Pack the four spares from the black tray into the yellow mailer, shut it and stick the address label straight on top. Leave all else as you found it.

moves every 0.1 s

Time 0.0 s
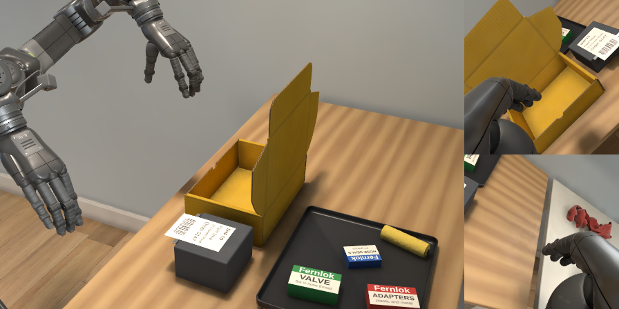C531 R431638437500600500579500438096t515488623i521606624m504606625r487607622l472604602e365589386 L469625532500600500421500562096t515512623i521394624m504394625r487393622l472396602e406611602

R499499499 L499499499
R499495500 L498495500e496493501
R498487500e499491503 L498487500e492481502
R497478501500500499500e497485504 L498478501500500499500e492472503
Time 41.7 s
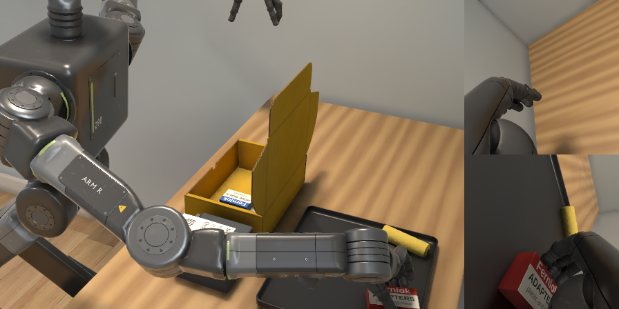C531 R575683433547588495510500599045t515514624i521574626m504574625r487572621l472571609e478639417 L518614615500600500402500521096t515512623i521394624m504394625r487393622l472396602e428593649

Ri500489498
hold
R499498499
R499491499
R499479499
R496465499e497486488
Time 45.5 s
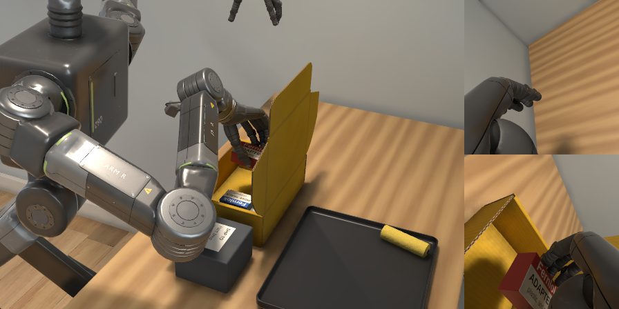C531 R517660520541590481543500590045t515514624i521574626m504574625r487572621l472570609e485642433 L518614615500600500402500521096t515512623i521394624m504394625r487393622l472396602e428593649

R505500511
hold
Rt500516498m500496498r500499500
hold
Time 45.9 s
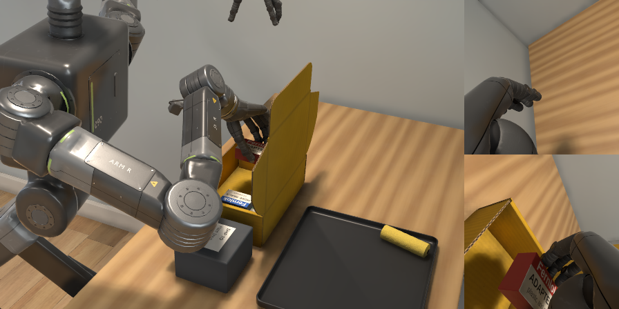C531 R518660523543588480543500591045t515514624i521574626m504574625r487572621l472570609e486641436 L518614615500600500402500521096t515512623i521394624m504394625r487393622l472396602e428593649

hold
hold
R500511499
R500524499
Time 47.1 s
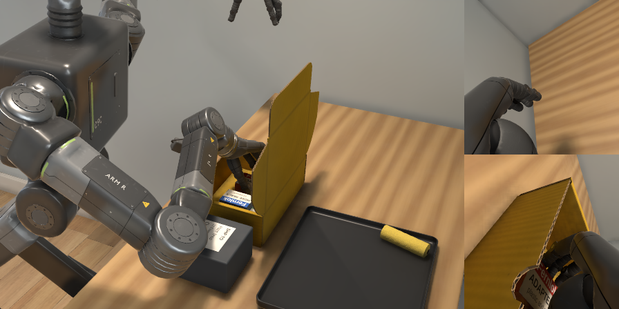C531 R518683523542588480542500591045t515514624i521574625m504574624r487572621l472570609e479653433 L518614615500600500402500521096t515512623i521394624m504394625r487393622l472396602e428593649

hold
Rt500512499i500492499m500497500r500499500
Rt500504500i500497500m500499500
Rt500499500i500501500m500501500r500501500l500501500
Rt500499500i500501500r500502500l500502500
Rt500499500i500502500m500502500r500503500l500503500
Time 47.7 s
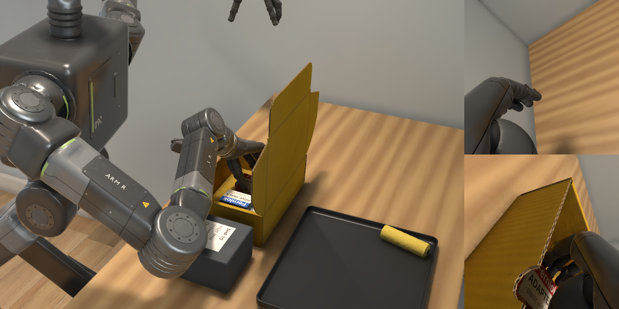C531 R518683523543588480542500591048t515512625i521575626m504575625r487573621l472571609e479653433 L518614615500600500402500521096t515512623i521394624m504394625r487393622l472396602e428593649

Rt500498500i500502500m500503500r500503500l500503500
Rt500495500i500507500m500506500r500507500l500507500
Ri500509500m500508500r500510500l500512500
Rt500498500r500509500l501509500
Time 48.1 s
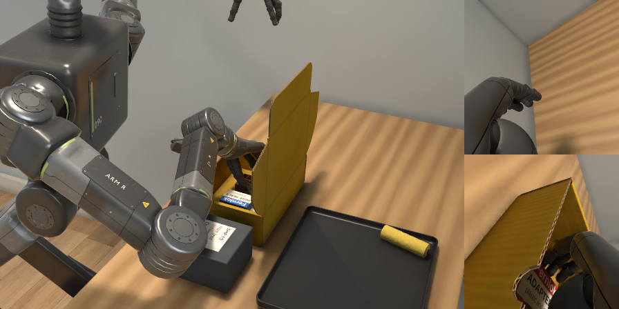C531 R518683523543588480542500591059t515508625i521582626m504581625r487580621l472579610e479653433 L518614615500600500402500521096t515512623i521394624m504394625r487393622l472396602e428593649

Rl501505500
Rt500501500l500504500
hold
R500497499
R500486499
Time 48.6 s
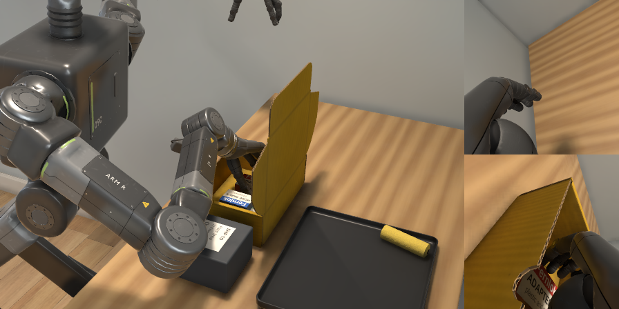C531 R518683523543588480542500591061t515508625i521585626m504584625r487585621l472587610e479653433 L518614615500600500402500521096t515512623i521394624m504394625r487393622l472396602e428593649

R500471499
R500457500
R499448498
R495446489501500501500
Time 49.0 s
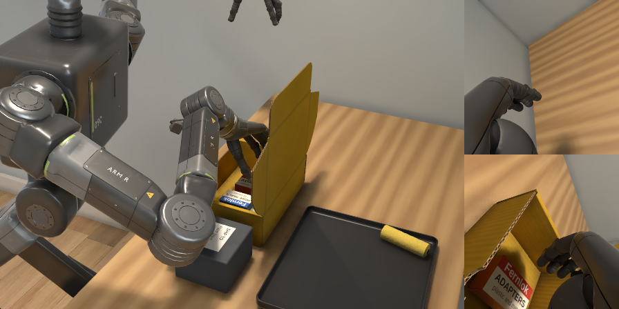C531 R518668523543588480542500591061t515508625i521585626m504584625r487585621l472587610e484646435 L518614615500600500402500521096t515512623i521394624m504394625r487393622l472396602e428593649

R490451477503500503500
R483467462506500506500
R478484450508500509500e475497450
R476496443509500510500
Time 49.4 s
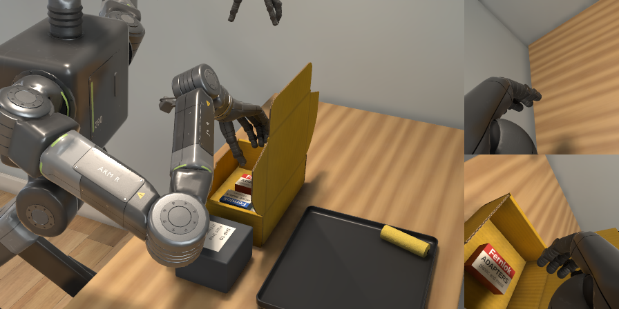C531 R512654511537592487542496591061t515508625i521585626m504584625r487585621l472587610e481641423 L518614615500600500402500521096t515512623i521394624m504394625r487393622l472396602e428593649

R475501442509500510500
R475503444509500510500
R475504444509501510500
R476503444508501509500
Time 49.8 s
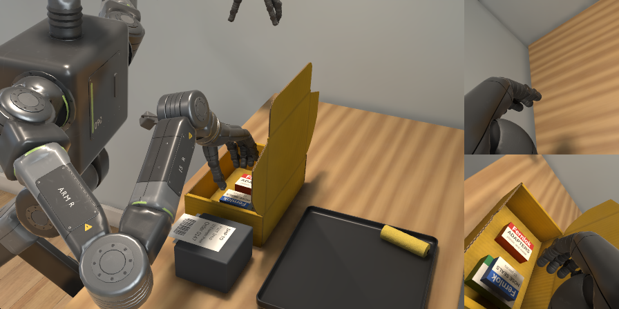C531 R502655489524597498543491590061t515508625i521585626m504584625r487585621l472587610e460642400 L518614615500600500402500521096t515512623i521394624m504394625r487393622l472396602e428593649

R476503443507500508500
R478503443507500508500
R481503442508500509500
R488503440509500510500
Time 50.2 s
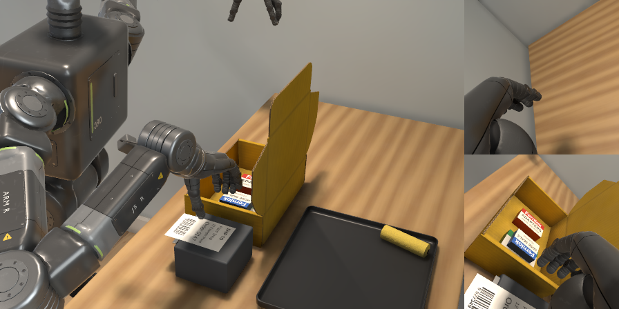C531 R493656467514599508545487588061t515508625i521585626m504584625r487585621l472587610e431635384 L518614615500600500402500521096t515512623i521394624m504394625r487393622l472396602e428593649

R496503440510500511500
R512502444512501513500
R528501454513501513500
R545502471509502508500
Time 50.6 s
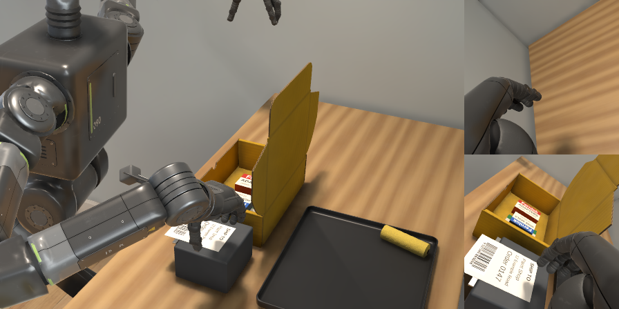C531 R496657446498597523548480585061t515508625i521585626m504584625r487585621l472587610e420630381 L517613615500600500402500521096t515512623i521394624m504394625r487393622l472396602e427593649

R555503487502503501500
R558503503497504496500e548517514
R558502512495505494500
R557502518495505494500
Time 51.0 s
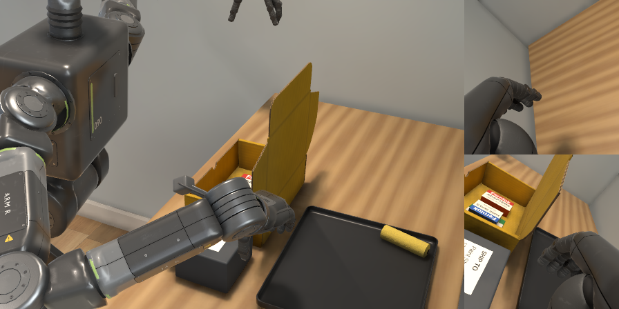C531 R518658445501597524552479583061t515508625i521585626m504584625r487585621l472587610e438637387 L518613614500600500402500521096t515512623i521394624m504394625r487393622l472396602e428593649

R556503521496505494500
R556503522496505493500
R556502523495506492500
R555502524495506492500
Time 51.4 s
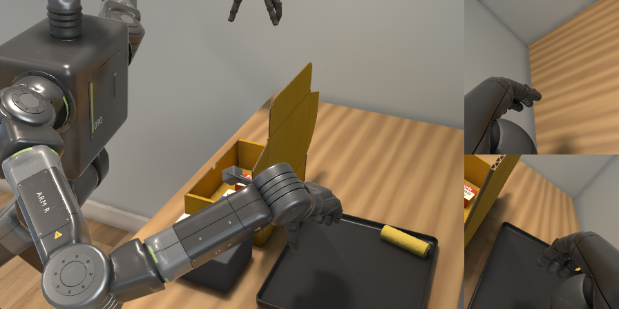C531 R540660452510598519556479580061t515508625i521585626m504584625r487585621l472587610e455640396 L518614615500600500402500521096t515512623i521394624m504394625r487393622l472396602e428593649

R555502524495506492500
R555503524495506492500
R555502524495506491500e537494532
R556502524495506491500e536492535
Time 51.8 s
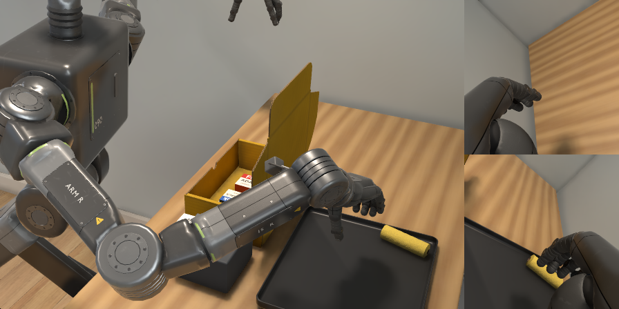C531 R562661462520597512560478577061t515508625i521585626m504584625r487585621l472587610e471640408 L518614615500600500402500521096t515512623i521394624m504394625r487393622l472396602e428593649

R555502523495506491500e535490537
R553502523495505492500
R550501522495505492500
R543500519496505493500
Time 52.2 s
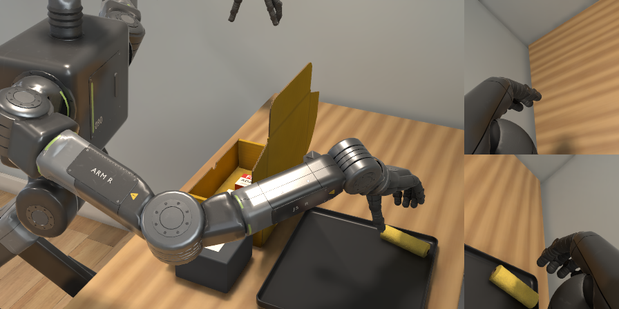C531 R583663470530595505563477574061t515508625i521585626m504584625r487585621l472587610e483636424 L518614615500600500402500521096t515512623i521394624m504394625r487393622l472396602e428593649

R534500515497504494500
R520499509498502496500
hold
hold
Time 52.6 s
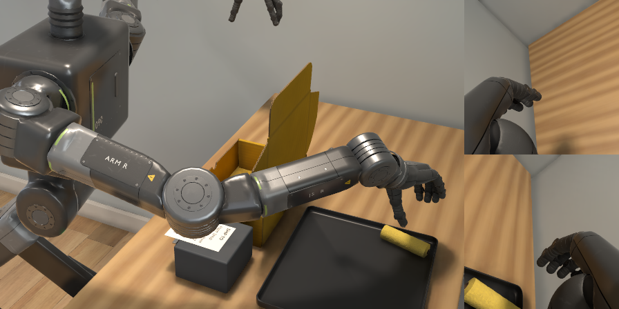C531 R593663474534594501565476573061t515508625i521585626m504584625r487585621l472587610e489633434 L518614615500600500402500521096t515512623i521394624m504394625r487393622l472396602e428593649

hold
hold
R499513500t500505500i500497500m500496501r500496500l500496500
R500527500
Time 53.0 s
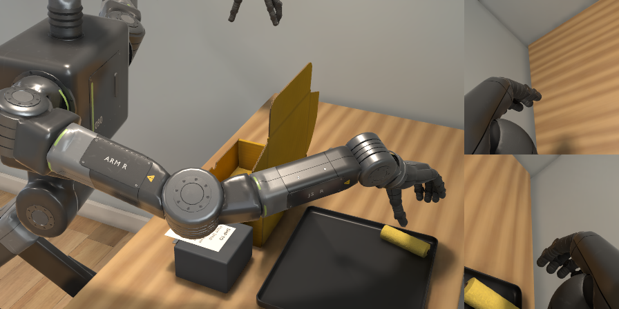C531 R593664474535594501564476573060t515509625i521585626m504584625r487585621l472586610e488634434 L518614615500600500402500521096t515512623i521394624m504394625r487393622l472396602e428593649

R499538500i500496500m500497500
R499536500i500499500
R499530500t500506499i500497499m500498499
R499521499t500501500i500499500m500499500
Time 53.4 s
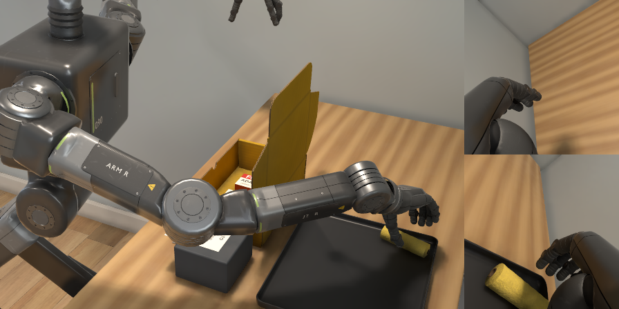C531 R593679474535594501564476573051t515514624i521581626m504580625r487581621l472583610e487640436 L518614615500600500402500521096t515512623i521394624m504394625r487393622l472396602e428593649

R499511500t500499500
Rm500501500
hold
hold
Rt500503500i500497499m500497500r500497500l500499500
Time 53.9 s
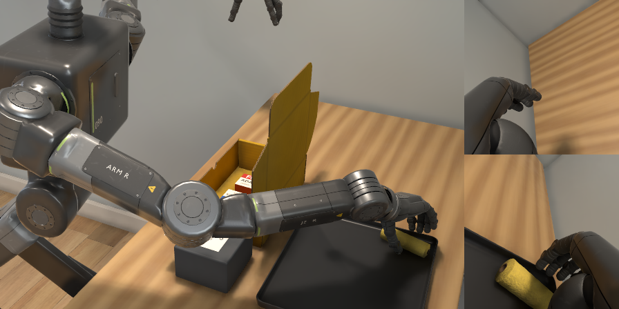C531 R593682475535594501564476573052t515514624i521581626m504580625r487581621l472583610e487641437 L518614615500600500402500521096t515512623i521394624m504394625r487393622l472396602e428593649

Rt500505500i500495499m500495500r500495500l500496500
Ri500495500r500495500
Rt500504500i500495500m500496500r500495500l500497500
Rt500504500i500496500m500496500r500495500l500497500
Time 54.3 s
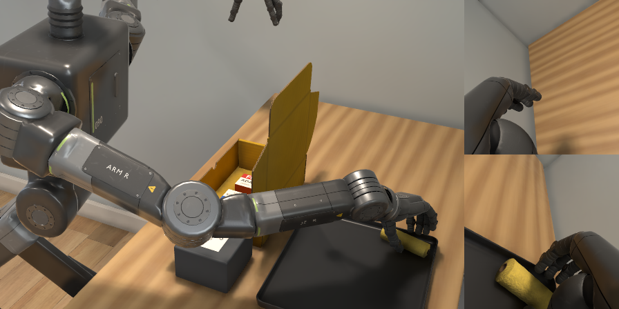C531 R593682474535594501564476573041t515519624i521574625m504575625r487575621l472579610e487641437 L518614615500600500402500521096t515512623i521394624m504394625r487393622l472396602e428593649

Rt500504500i500495500m500496500r500495500l500497500
Rt500504500i500496500m500496500r500495500l500496500
Rt500504500i500496500m500496500r500495500l500496500
Rt500504500i500496500m500496500r500495500l500496500
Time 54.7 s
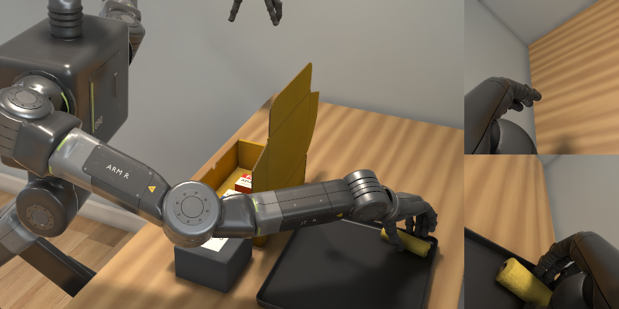C531 R593682474535594501564476573031t515524625i521569625m504569625r487569621l472574610e487641437 L518614615500600500402500521096t515512623i521394624m504394625r487393622l472396602e428593649

Rt500504500i500496500m500496500r500495500l500496500
Rt500505500i500496500m500496500r500495500l500496500
Rt500505500i500496500m500496500r500495500l500495500
Rt500499500i500501500m500496500r500495500l500495500
